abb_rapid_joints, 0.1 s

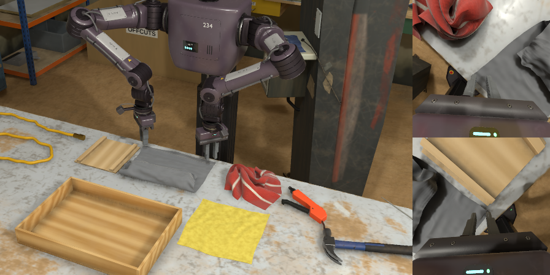R joints 97 36 -127 123 -59 -12 37, 334 -142 49, 0 0 -100, -71 -71 0, 22. L joints 97 34 -126 123 -60 -12 38, 331 137 49, 0 1 -100, 70 -71 -1, 22. Torso joints 759. Base. Camera 1833 669 1114, -80 -29 -53, -37 93 3
T_ROB_R: MoveAbsJ [97.4,35.7,-126.8,123.2,-59.2,-12.0,37.4], vmax, fine, tool0;
T_ROB_R: g_MoveTo 21.7;
T_ROB_L: MoveAbsJ [96.7,34.3,-126.0,123.2,-60.1,-12.3,38.5], vmax, fine, tool0;
T_ROB_L: g_MoveTo 22.4;
Set_torso [759.0];
Set_base [0.0,0.0,0.0];

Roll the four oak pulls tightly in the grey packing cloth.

T_ROB_R: MoveAbsJ [96.7,36.0,-126.3,123.1,-59.5,-12.3,41.1], vmax, fine, tool0;
T_ROB_L: MoveAbsJ [96.3,34.2,-126.2,123.2,-59.9,-12.8,38.6], vmax, fine, tool0;
